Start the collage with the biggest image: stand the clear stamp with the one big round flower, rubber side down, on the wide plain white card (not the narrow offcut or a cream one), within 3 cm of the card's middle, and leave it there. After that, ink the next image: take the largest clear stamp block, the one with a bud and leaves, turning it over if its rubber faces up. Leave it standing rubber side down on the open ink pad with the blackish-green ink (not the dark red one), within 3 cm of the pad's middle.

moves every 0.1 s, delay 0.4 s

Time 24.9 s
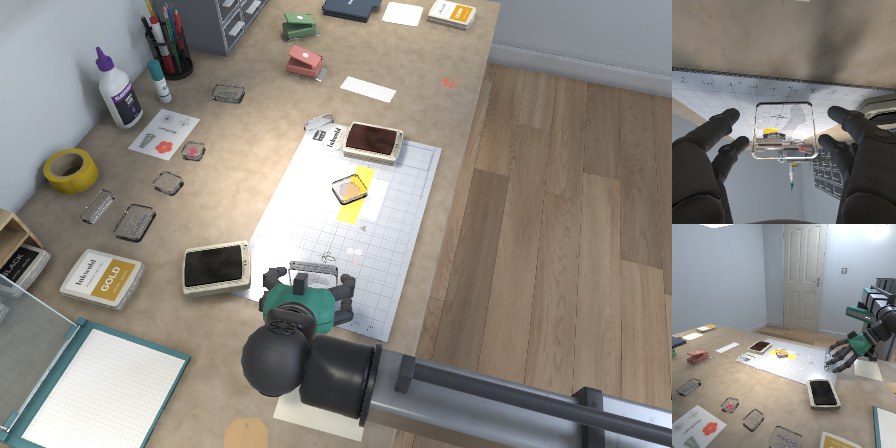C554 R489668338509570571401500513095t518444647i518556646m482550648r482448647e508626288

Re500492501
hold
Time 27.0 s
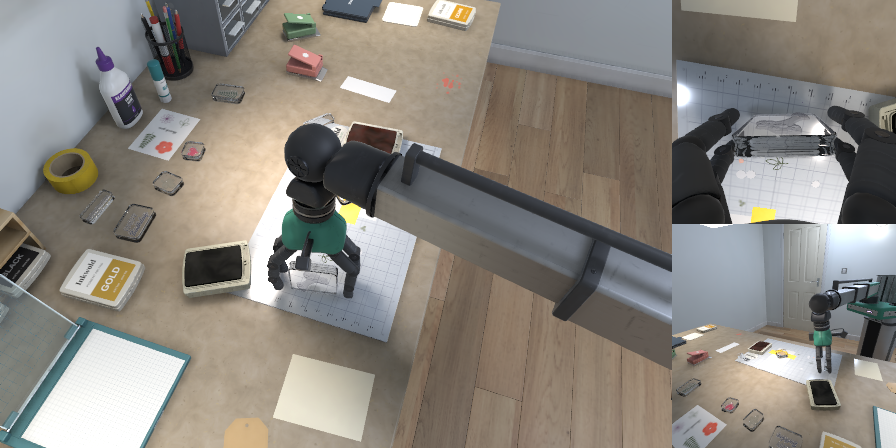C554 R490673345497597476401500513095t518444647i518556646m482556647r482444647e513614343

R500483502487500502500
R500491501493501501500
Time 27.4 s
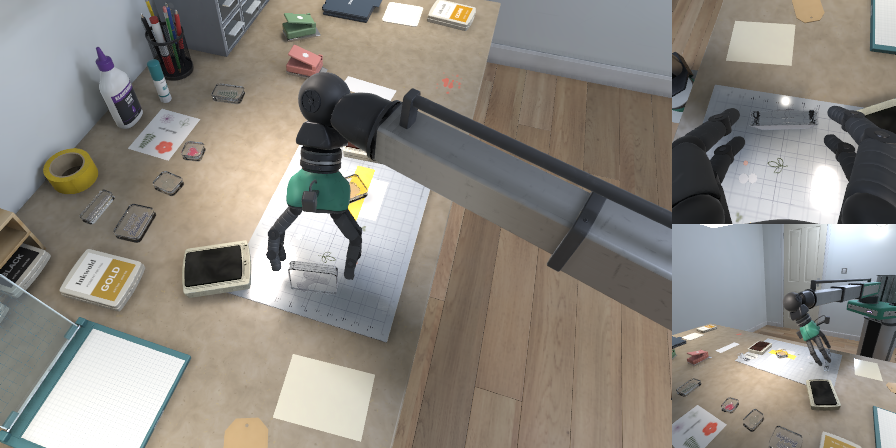C554 R490663346493580440401500513095t518444647i518556646m482556647r482444647e515614366

hold
R500502500
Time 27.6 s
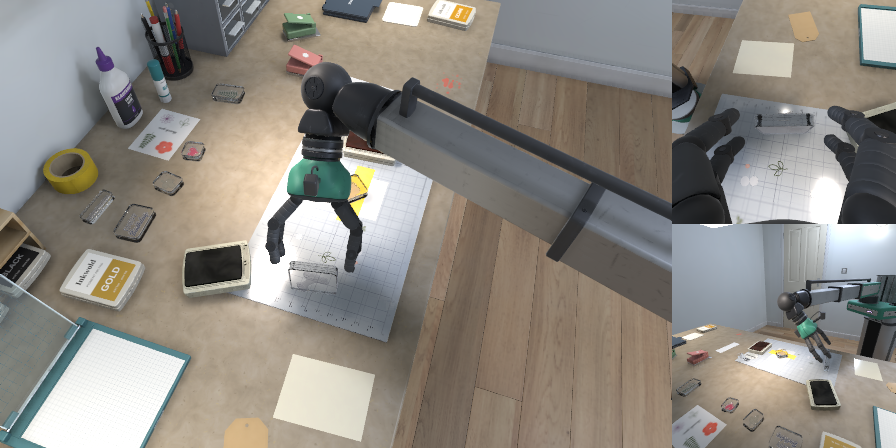C554 R491660346491575434401500513095t518444647i518556646m482556647r482444647e515614371

R500507499e500507499
R500515500e500515500
R500522500e500520499
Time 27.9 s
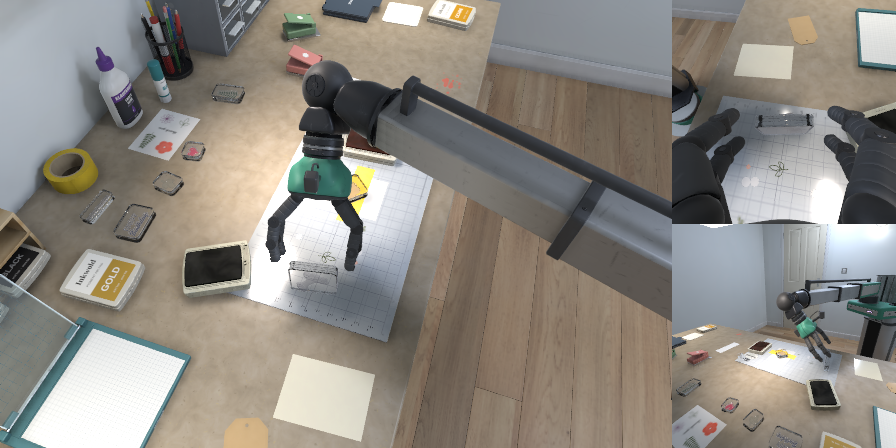C554 R491659347491574434401500513095t518444647i518556646m482556647r482444647e516614372

R500525500e500522499
R500523500e500522499
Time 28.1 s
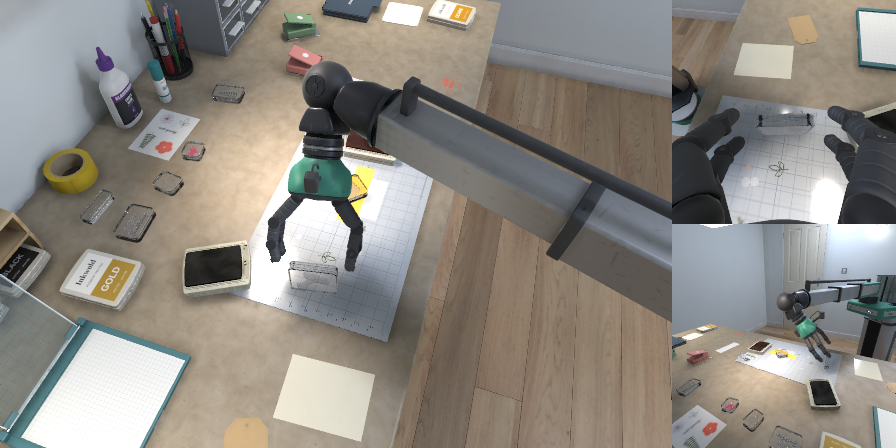C554 R491660346491574434401500513095t518444647i518556646m482556647r482444647e516614372

R500517500e500518501
R500509500e500509501
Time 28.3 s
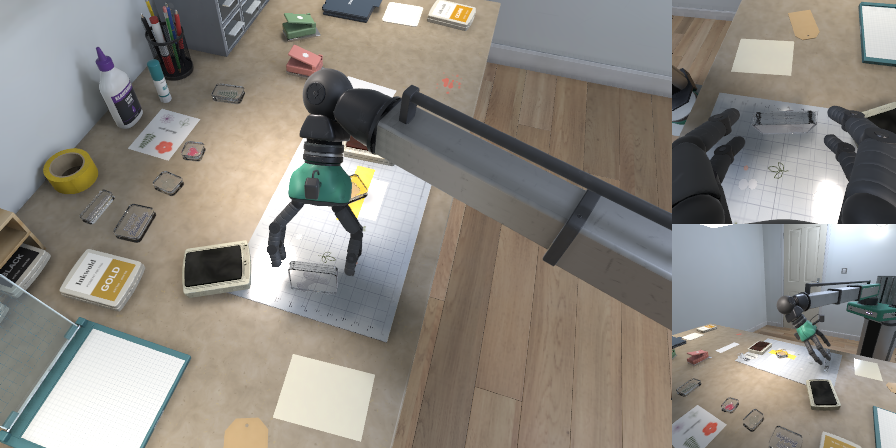C554 R491664346491574434401500513095t518444647i518556646m482556647r482444647e516617372

hold
hold
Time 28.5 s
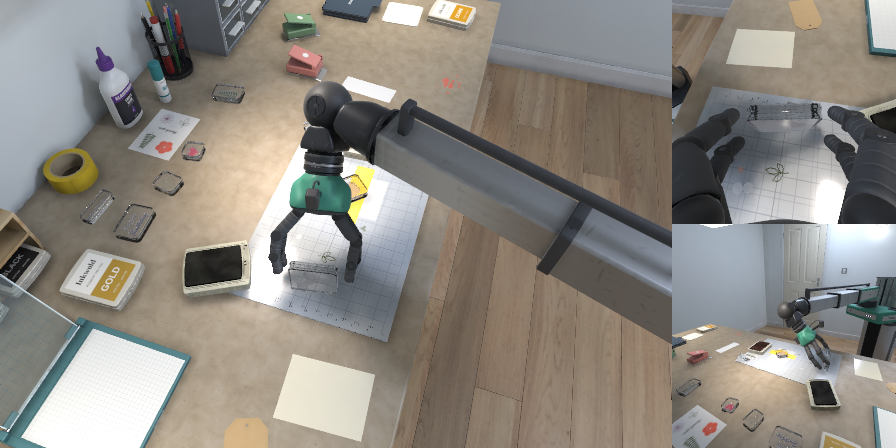C554 R491669346491575434401500513095t518444647i518556646m482556647r482444647e516622371

Rt500505500i500497500m500498500r500502500
Rt500513500i500489500m500490500r500510500
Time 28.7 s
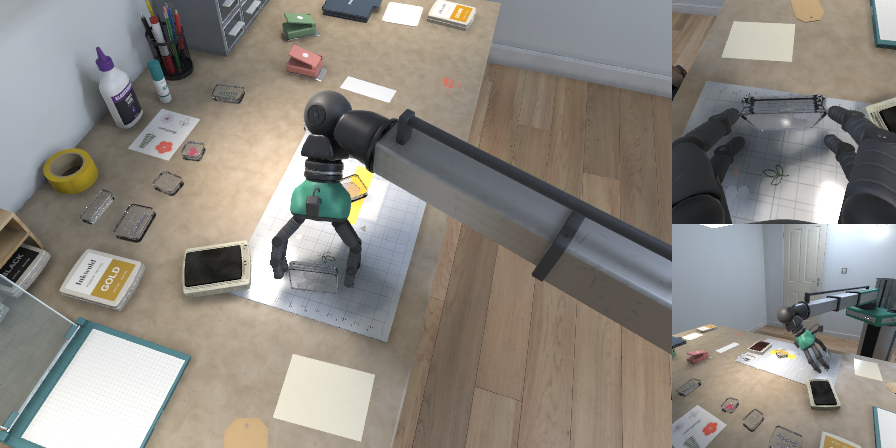C554 R491673346491574434401500513095t518444647i518556646m482556647r482444647e516626372

Rt500513500i500488500m500489500r500512500
Ri500489500m500489500r500512500
Ri500495500m500496500r500505500
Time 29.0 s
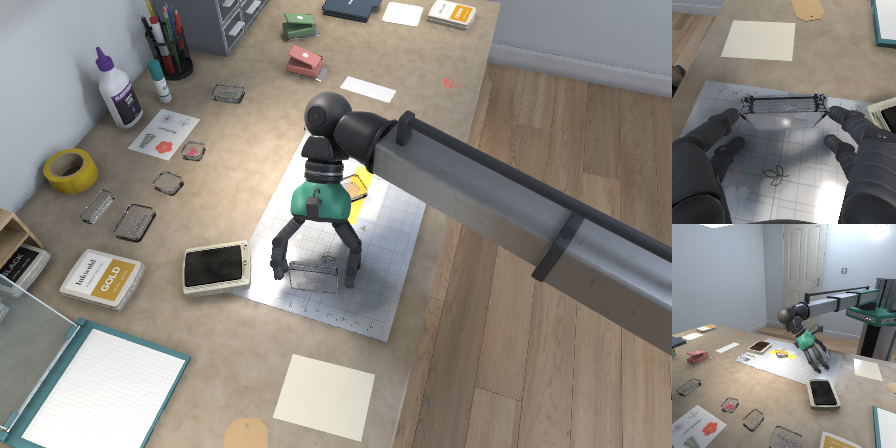C554 R491673346491574434401500513095t518444647i518556646m482556647r482444647e516627372

Rt500491500i500500501m500496500r500504500
Rt500506500i500480498m500482498r500518498
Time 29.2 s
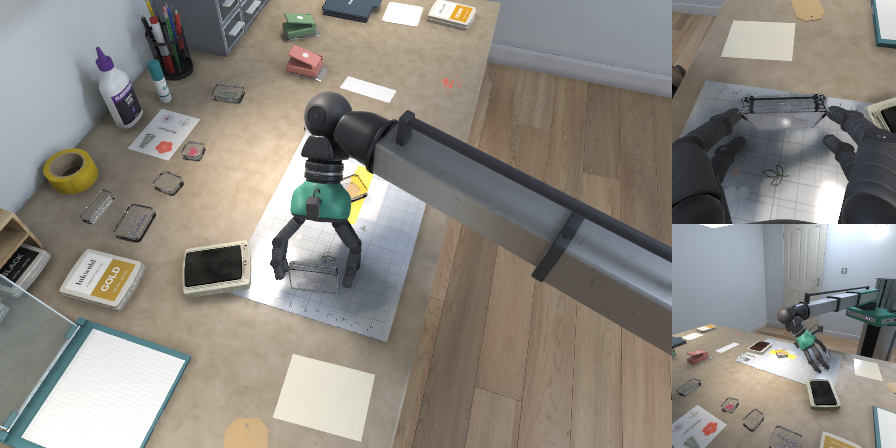C554 R491673346491574434401500513087t518449647i518552646m482553647r482447647e516627372

Rt500522497i500460491m500462491r500538491
Rt500539490i500446479m500450479r500550479
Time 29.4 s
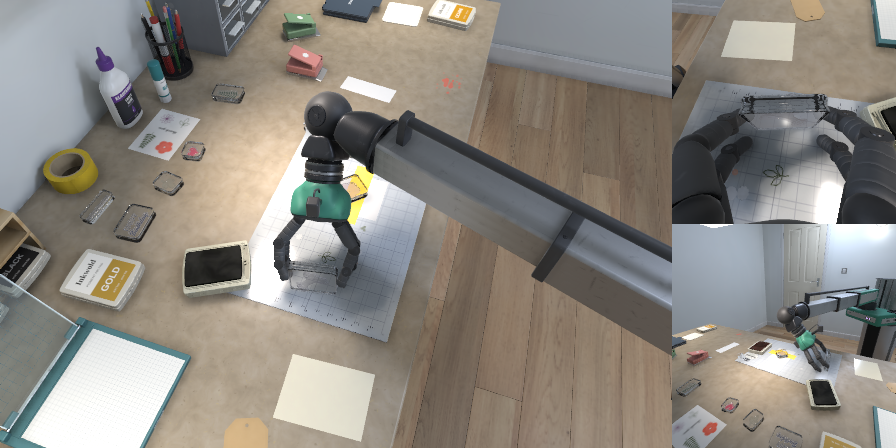C554 R491673346491574434401500513074t518456647i518546646m482545647r482455647e516627372

R500498500499500501500t500533493i500455484m500469487r500531487
R498492501495499503500i500458487m500492498r500508498
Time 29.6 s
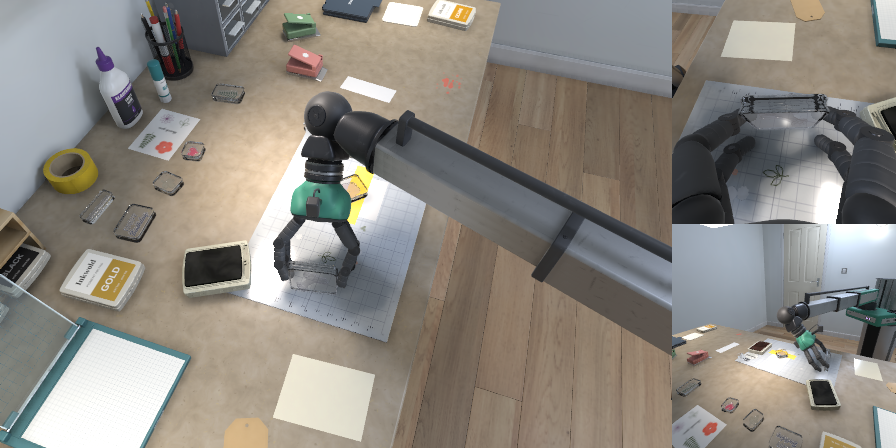C554 R491673346491574434401500513075t518454647i518546647m482544647r482457647e516627372

R496485503490498506500t500524496i500467492m500506505r500494505
R491480503489496514500t500517498i500477496m500513506r500487506
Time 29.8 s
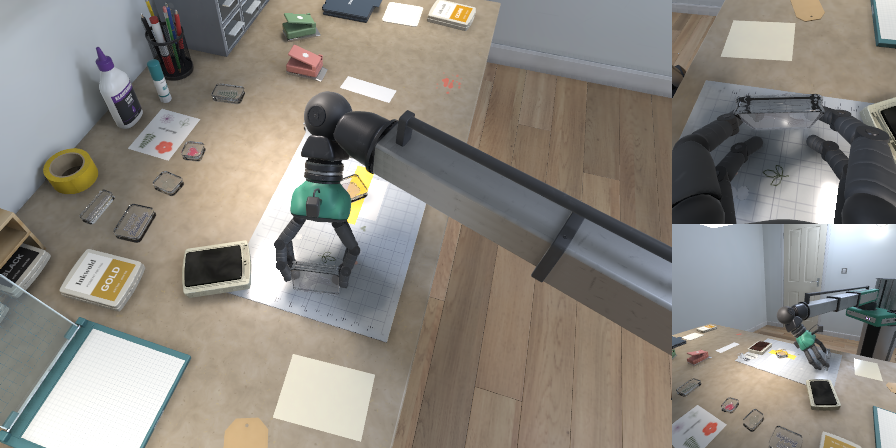C554 R491673346491574434401500513071t518453647i518540647m482527645r482474645e516627372

R487478504491494523500t500513499i500481498m500516506r500484506
R485479504494494527500t500511499i500484498m500515504r500485504
